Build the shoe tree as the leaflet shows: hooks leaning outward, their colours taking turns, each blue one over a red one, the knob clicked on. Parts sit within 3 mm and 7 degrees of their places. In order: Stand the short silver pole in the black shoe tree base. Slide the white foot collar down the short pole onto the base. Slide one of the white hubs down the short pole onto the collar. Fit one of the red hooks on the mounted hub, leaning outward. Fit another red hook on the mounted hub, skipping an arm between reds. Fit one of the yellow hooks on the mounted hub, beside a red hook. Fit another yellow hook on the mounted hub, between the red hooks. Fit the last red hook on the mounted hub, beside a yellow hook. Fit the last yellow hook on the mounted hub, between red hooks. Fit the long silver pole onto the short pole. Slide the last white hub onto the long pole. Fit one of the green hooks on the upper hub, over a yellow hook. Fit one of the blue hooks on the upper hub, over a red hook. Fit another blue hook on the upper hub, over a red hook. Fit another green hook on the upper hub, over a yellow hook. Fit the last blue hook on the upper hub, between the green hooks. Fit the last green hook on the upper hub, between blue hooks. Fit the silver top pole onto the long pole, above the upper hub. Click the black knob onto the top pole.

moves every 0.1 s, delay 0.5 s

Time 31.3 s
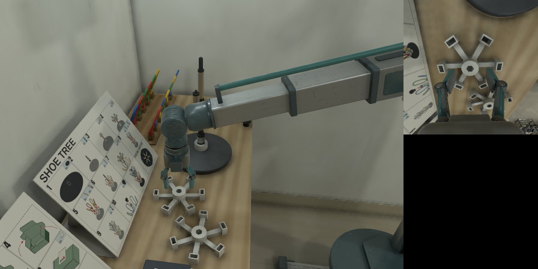C535 R482672423501600500600499501064e506610425

R499507501
R499513501501500501500
R500517500
R500515500
R500511500
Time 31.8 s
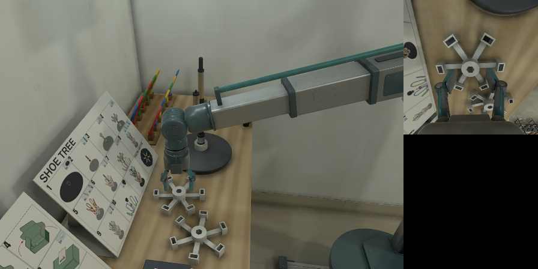C535 R482673424500600500600500501064e506610425

R500506500
hold
hold
R500500500500500500460
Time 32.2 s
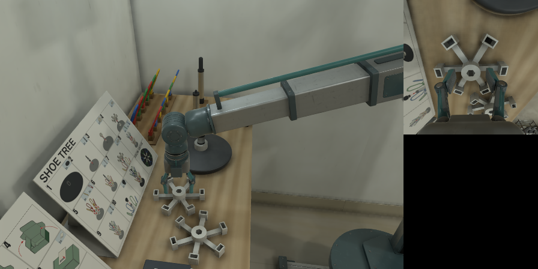C535 R482678424500600501600500502064e506614425

R500500500500500500460
R500500500500500500460
R500500500500500500460
R500500500500500500460
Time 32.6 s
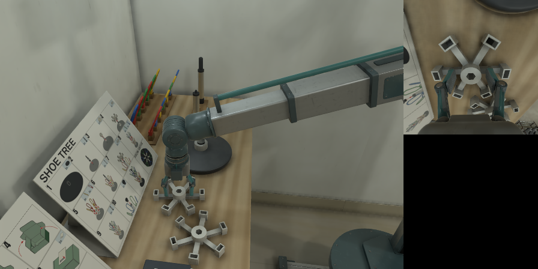C535 R482679424499600501600501501064e506616425

R500500500500500500490
R500500500500500500490
R500500500500500500490
hold
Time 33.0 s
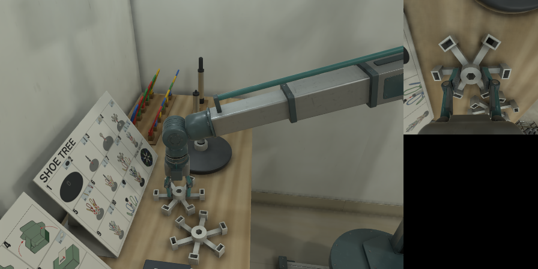C535 R482679424499600501600501502044e506616425

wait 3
R500498500
R500494500
R501486502
R502477506
R504462516500501500500
R506448526
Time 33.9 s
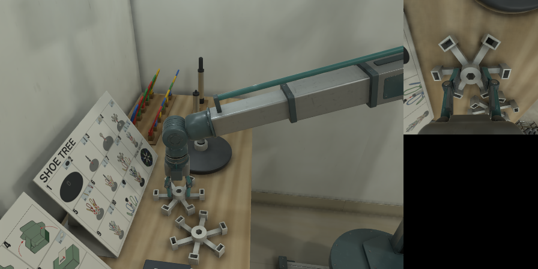C535 R482679424499600501600501501044e506616425

R509439534
R511437538500502500500
R513439542
R514443546500503499500
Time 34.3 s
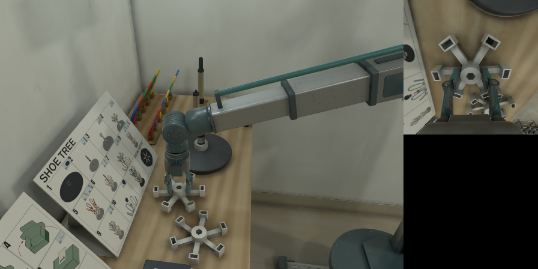C535 R482671426499600501600501501044e507610426

R516450550
R517460553500503500500
R519472556
R520482560500503500500
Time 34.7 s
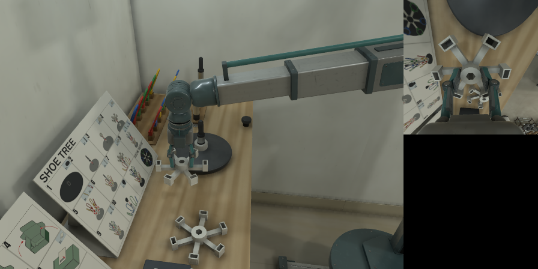C535 R485653437499600500600501499044e511592437

R521492562
R520500561
R516506549501501500500
R511510533501501500500
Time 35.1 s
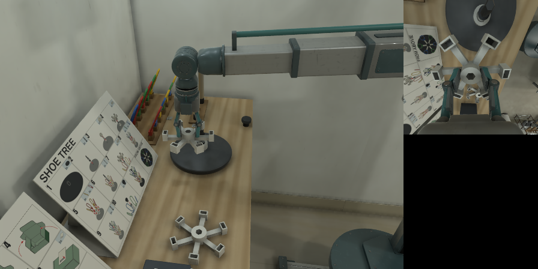C535 R491638454499600500600501497044e516580452

R506511517
R503510507
hold
R500503500
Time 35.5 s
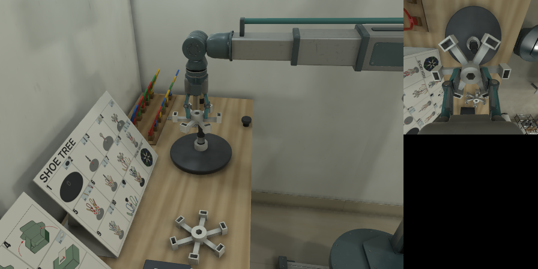C535 R497637474500600500600500495044e522579469

hold
hold
hold
R500501500
